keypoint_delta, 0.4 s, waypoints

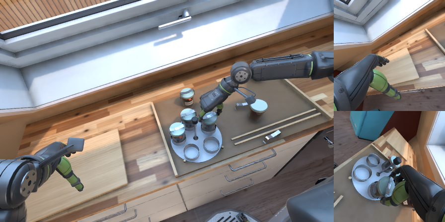R 87 608 441, -6 100 5, -95 -4 -31, 47, tips 14 5 125, 15 90 126, 7 45 63, -10 43 56, -22 42 51. L -320 414 170, 0 100 0, 53 0 -85, 96, tips 15 12 123, 21 -106 124, 4 -106 125, -13 -107 122, -28 -104 102. Base. Camera 720, -12 77 63, 99 16 0

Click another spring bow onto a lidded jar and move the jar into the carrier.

R500508500486499495514500504t502533496i502468497m500500501r500500500l501500500 L500500500t500500500 B500500500
